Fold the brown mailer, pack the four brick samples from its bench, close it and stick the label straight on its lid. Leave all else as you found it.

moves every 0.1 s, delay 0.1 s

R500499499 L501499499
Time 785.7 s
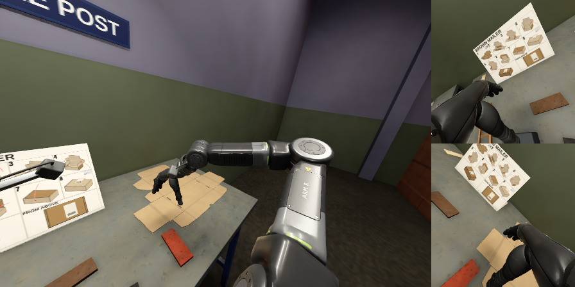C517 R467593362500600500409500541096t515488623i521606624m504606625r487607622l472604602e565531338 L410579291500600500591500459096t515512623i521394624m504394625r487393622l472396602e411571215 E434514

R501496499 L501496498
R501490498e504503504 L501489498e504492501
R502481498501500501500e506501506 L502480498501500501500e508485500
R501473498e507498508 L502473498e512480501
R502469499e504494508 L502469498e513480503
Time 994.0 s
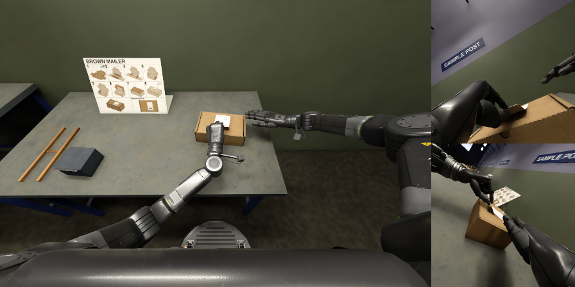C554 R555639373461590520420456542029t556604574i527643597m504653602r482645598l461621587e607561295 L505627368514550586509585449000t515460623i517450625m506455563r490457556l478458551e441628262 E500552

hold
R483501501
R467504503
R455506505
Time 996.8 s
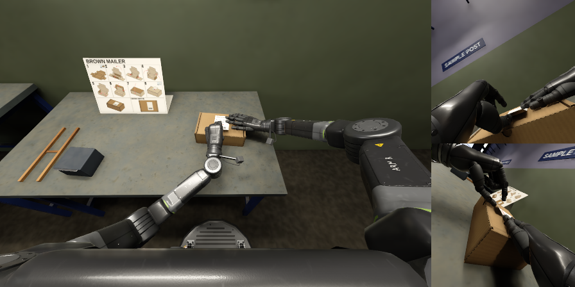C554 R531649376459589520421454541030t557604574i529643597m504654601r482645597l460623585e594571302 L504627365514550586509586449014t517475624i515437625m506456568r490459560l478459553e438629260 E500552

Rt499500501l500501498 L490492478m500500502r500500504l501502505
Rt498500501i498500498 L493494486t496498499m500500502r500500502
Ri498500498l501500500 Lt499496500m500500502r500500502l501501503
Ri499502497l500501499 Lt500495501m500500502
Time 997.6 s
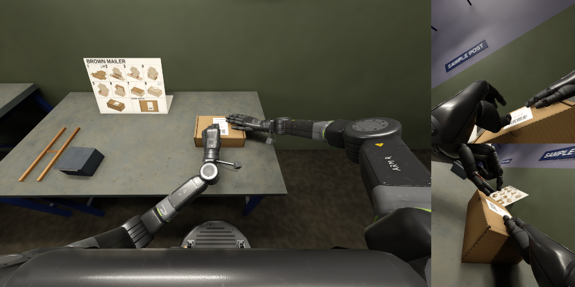C554 R532649377460589521421455541030t555604574i527644596m505654601r483645597l460623585e594571303 L501625360514550586509586449009t515471624i515436625m507456574r490459566l479461559e436630256 E500552

Rt501500500 L500500501
Ri500499502m500497503l500501498 L500500501
Ri500500501r499498503
Ri500499502l500501498 L500500500
Rt500499500l500501499
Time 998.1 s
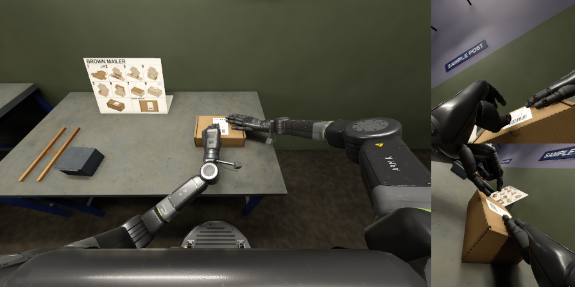C554 R532649377460589521421455541031t557604574i526644596m504654601r482645597l460622586e594571303 L502625360514550586509586449009t515471624i515436625m507456574r490459566l479461559e436630257 E500552

R501502499t500500501m499497504r499498502 L498498499
R500495498499498499500t499500500r499498502l500501498 L489488494
R499489496499495499500t499501500i500498501m499497504l500502497 L477477489
R496489494500492499500t500501500i500499501 L464470488e468497491
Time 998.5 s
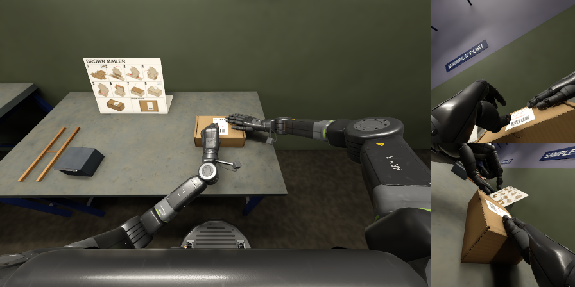C554 R532648376460590520420455540029t556604575i527643597m504653603r482644598l460623586e594571302 L499622359514550586509585449009t515471624i515436625m507456574r490459566l479461559e435630255 E500552

R493494493500490499500i500500499m501500500r500501499l500501499 L455469491e461494493
R494504494500493500500i500501499m501502498r501501499 L449473495e457491495
R497509497m500502497r501501499l499501498 L448478498e457489494
R499511499500499500500m500501498l499502498 L453484500e460487495
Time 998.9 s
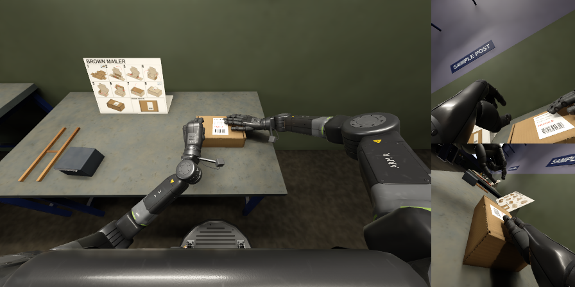C554 R530648374459590515416456532029t555604574i527643597m504653603r482644598l460623585e592570304 L480611356514550586509585449009t515471624i515436625m507456574r490459566l479461559e417627252 E500552

R499507500m500501498 L460488501e466487495
R500505499m500500501r500500499 L475494501
R500503499l500499500
R498495498r500499501l500499501 L499500500
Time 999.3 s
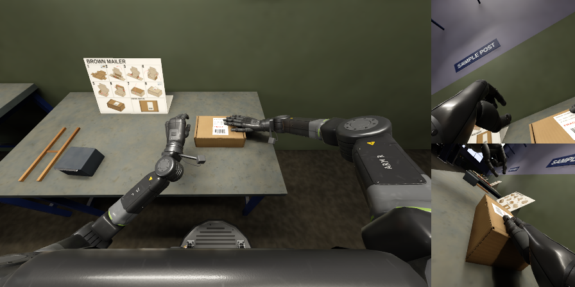C554 R530649375458589516416455531030t555604574i527644596m504655601r482646596l460624584e591572304 L469608357514550586509586449009t515471624i515436625m507456574r490459566l479461559e408624251 E500552

R493488497i500499501m500497503
R479488494m500498501e500487504
R467494492m500500499
R471504492
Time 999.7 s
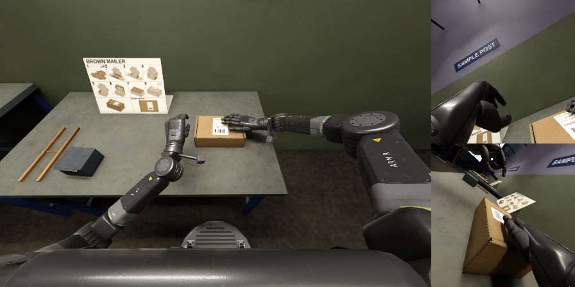C554 R523646372459590515416456531029t555604574i527643597m504652603r482645597l460623585e590568305 L469608356514550586509585449009t515471624i515436625m507456574r490459566l479461559e408624250 E500552

R487509496
R498510499
R501507499
R501505499m500499501
